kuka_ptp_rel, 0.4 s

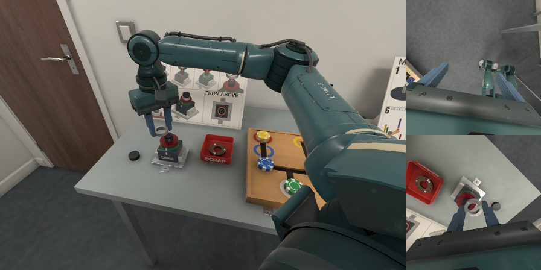R joints 101 42 -91 93 98 -96 -129, 492 -205 979, 0 0 -100, 1 100 0, 39. L joints -7 117 23 111 120 -94 29, 356 374 1072, 0 0 -100, 0 -100 0, 110. Torso joints 335. Base. Head -37 38. Camera 98 -53 1275, 62 -48 -62, -61 -79 0

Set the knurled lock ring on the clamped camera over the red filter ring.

R: PTP_REL {A1 -1.38, A2 2.12, A3 -0.54, A4 0.26, A5 -1.66, A6 1.11, A7 -2.72}
R: GRIP(26.4)
